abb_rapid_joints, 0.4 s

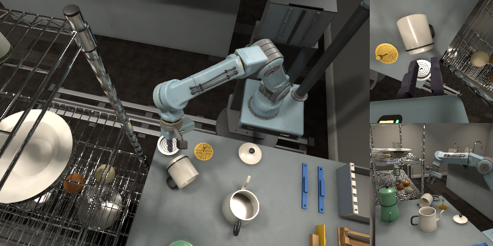R joints 37 28 -13 67 -123 -87 -77, 534 -369 183, 46 9 -88, 68 -68 28, 24. Torso joints 302. Camera 799 -265 918, -44 -10 -89, -23 97 0
MoveAbsJ [37.1,27.7,-13.4,66.6,-123.5,-87.1,-76.7], vmax, fine, tool0;
g_MoveTo 23.9;
Set_torso [302.1];

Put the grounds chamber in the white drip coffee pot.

MoveAbsJ [24.4,30.9,-19.9,55.1,-138.2,-91.4,-59.4], vmax, fine, tool0;
